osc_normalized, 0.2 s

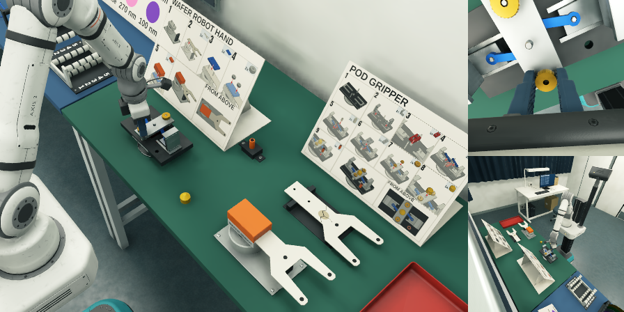R 481 192 93, 0 0 -100, -35 -94 0, 24. Base. Camera 24 -737 1142, 42 49 -76, 75 -66 0

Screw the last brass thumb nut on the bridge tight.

[0.004, 0.004, 0.000, 0.000, -0.001, -0.657, 1.00, 0.000, 0.000, 0.000]
